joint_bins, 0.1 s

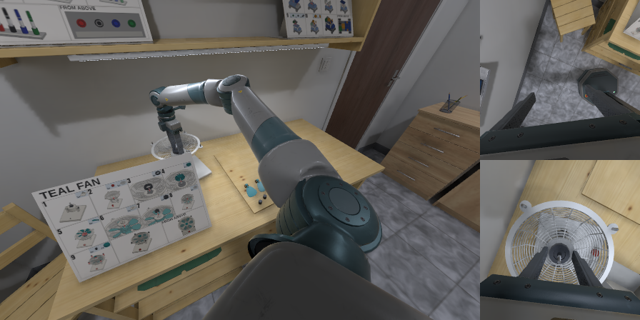R joints 100 41 -113 60 -75 80 116, 739 -437 122, -1 0 -100, -98 17 1, 63. L joints 14 116 5 111 121 -98 21, 378 533 386, 0 0 -100, 0 -100 0, 128. Torso joints 671. Base. Head -56 40. Camera 103 -69 606, 43 -63 -64, -83 -56 0

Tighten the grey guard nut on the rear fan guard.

127 129 131 129 126 129 87 125 128 128 128 128 128 128 128 255 128 128 128 128 128 128
